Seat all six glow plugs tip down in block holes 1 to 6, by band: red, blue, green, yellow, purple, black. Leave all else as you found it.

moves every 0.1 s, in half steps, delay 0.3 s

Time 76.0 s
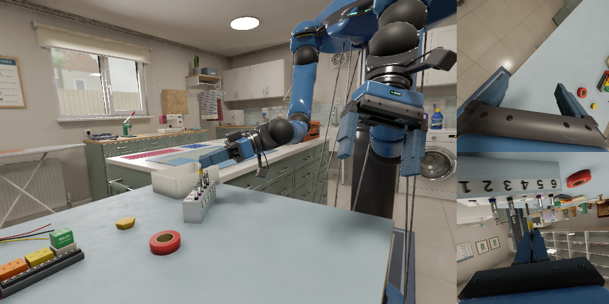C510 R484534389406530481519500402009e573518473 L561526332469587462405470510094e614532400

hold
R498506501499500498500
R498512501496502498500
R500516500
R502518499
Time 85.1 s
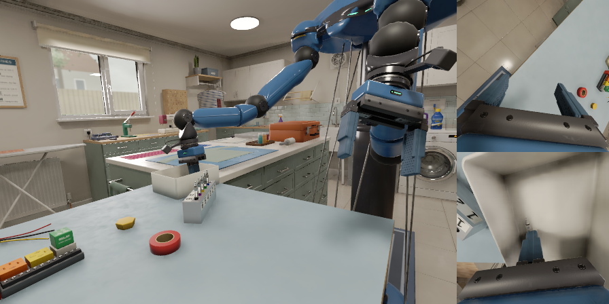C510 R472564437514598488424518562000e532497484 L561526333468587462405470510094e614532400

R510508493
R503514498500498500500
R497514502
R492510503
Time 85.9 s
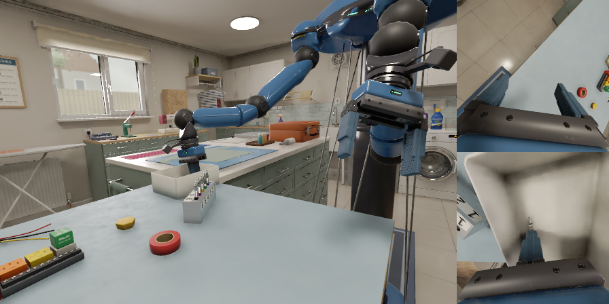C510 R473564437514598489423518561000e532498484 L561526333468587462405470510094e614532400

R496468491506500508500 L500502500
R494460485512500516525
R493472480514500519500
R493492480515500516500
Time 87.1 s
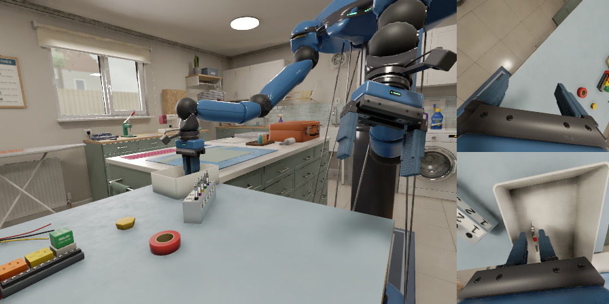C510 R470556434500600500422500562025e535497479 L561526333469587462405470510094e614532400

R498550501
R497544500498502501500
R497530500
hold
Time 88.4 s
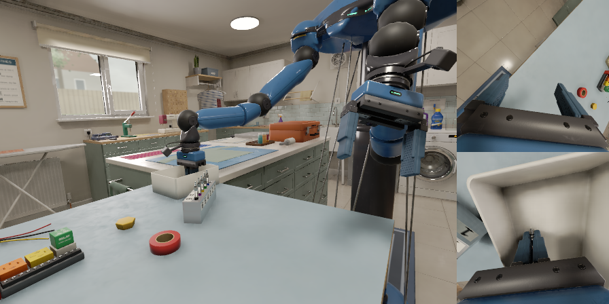C510 R469566434500600500422500562009e534496479 L561526333469587462405470510094e614532400

R500466497497500502500
R504448492490500507500
R508436487482498513500
R512428483475498516500
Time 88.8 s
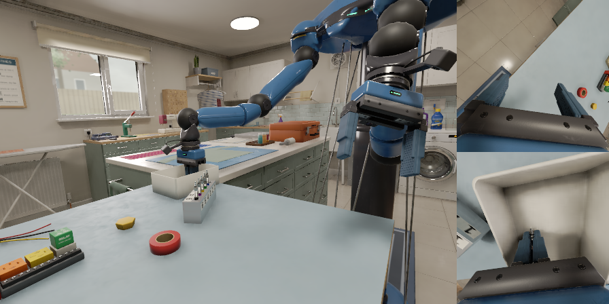C510 R469564434499600499422500562009e535497480 L561526332469587462405470510094e614532400

R514424482472498519500
R514424482472498519500
R513426480472498519500
R513428480470498520500
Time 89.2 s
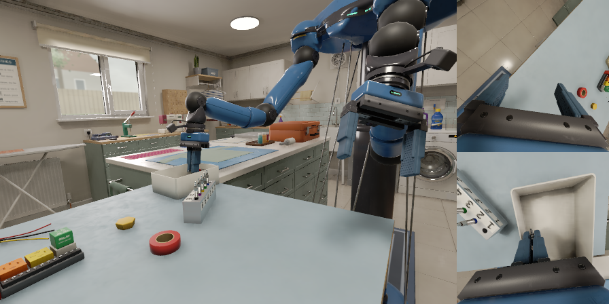C510 R471548431489598484421501562009e541507484 L561526332469587462405470510094e614532400

R513438480470498520500
R511450482470498520500
R512466479471498522500
R513480480471496522500
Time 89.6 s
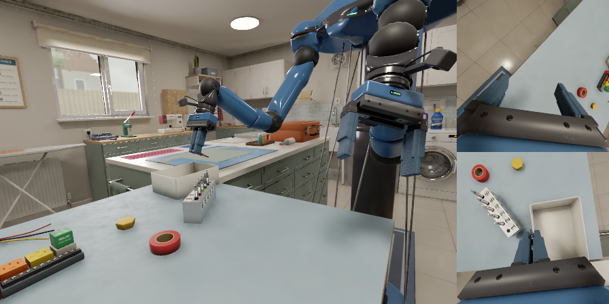C510 R474532427475589463420502560009e548515489 L561526332469587462405470510094e614532400

R513492480470496520500
R513500480470498520500
R513502480472498519500
R514502482470498520500
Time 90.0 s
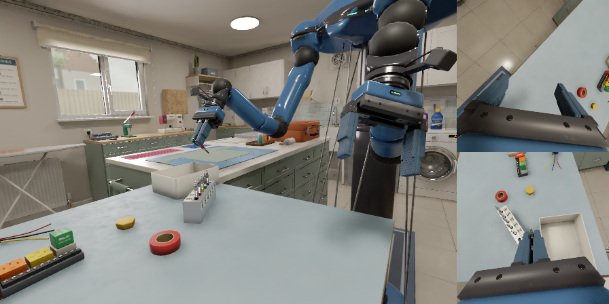C510 R477525422463574445418502558009e555521494 L561526333469587462405470510094e614532400

R514502482471498522500
R514506482471498522500
R513514480470498520500
R513522480470498520500
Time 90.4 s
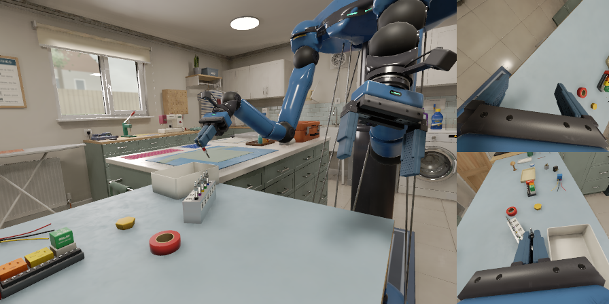C510 R480525418454554430417503556009e565528500 L561526332469587462405470510094e614532400

R514526482470496520500
R514530482471496522500
R512528483473498520500
R514522485473498518500
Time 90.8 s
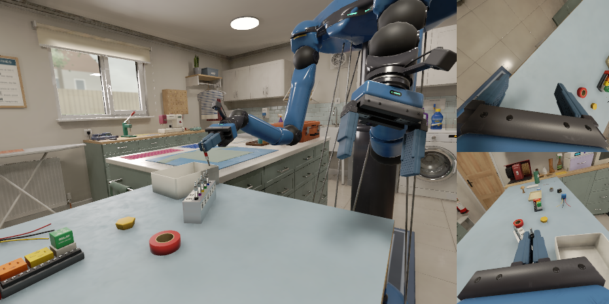C510 R483528414449530419416502554009e574532506 L561526333469587462405470510094e614532400

R509516488480500513500
R505512494487500510500
R503508498492500506500
R502506499
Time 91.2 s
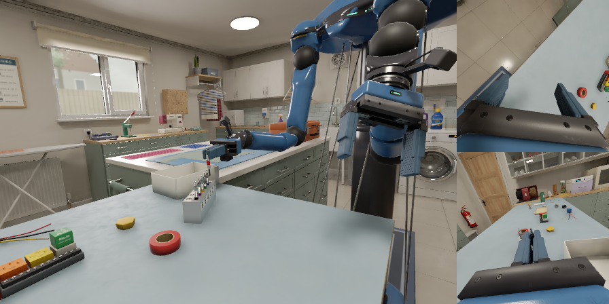C510 R486533410448506415415501553009e579533509 L561526333469587462405470510094e614532400

hold
hold
R499508498
R499514498
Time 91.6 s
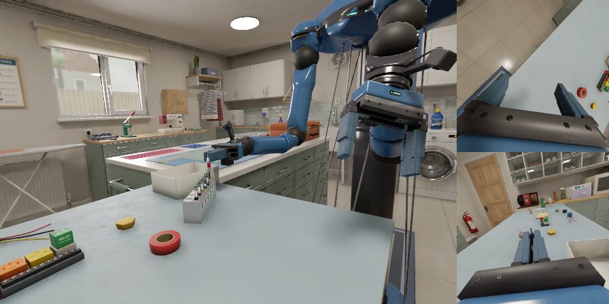C510 R486534409447500415415500553009e580533509 L561526333469587462405470510094e614532400

R500518497
R500520500
R500522500
R500526500
R500526500
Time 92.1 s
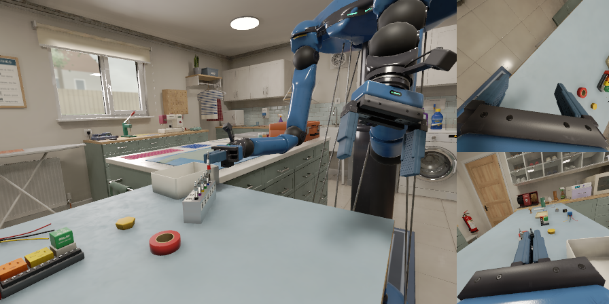C510 R486536409447500415415500553009e580533509 L561526332469587462405470510094e614532400

R500528500
R500528500
R500528500
R499524498
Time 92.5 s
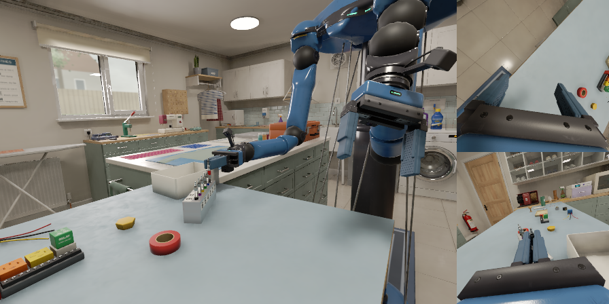C510 R486540409447500415415500553009e579533509 L561526333469587462405470510094e614532400

R500522500
R500518500
R500512500
hold
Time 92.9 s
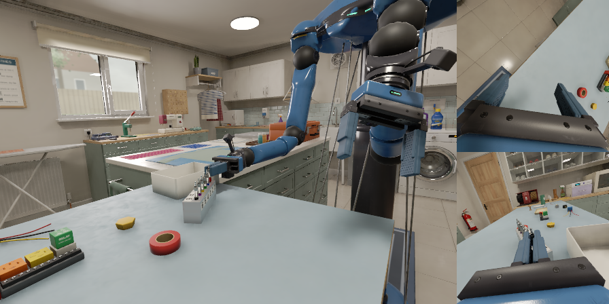C510 R486545409447500415415500553009e579533508 L561526332469587462405470510094e614532400

hold
hold
hold
R500506500
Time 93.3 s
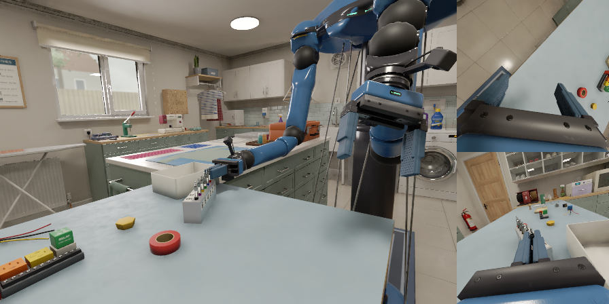C510 R486547409447500415415500553009e578533508 L561526332469587462405470510094e614532400

hold
R500506500
hold
hold
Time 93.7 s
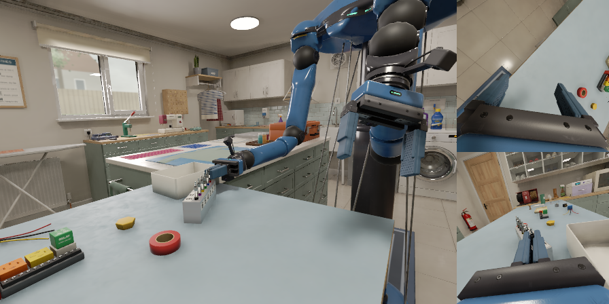C510 R486547409447500415415500553009e578533508 L561526332469587462405470510094e614532400

R500506500501498502510
R500506500501498502507
hold
hold
hold
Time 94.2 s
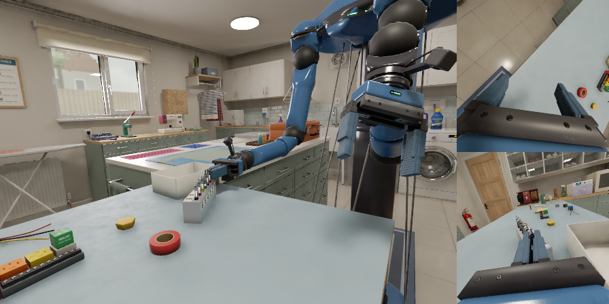C510 R486547409448499415415499552009e578533508 L561526333468587462405470510094e614532400

hold
hold
hold
hold
R499470498
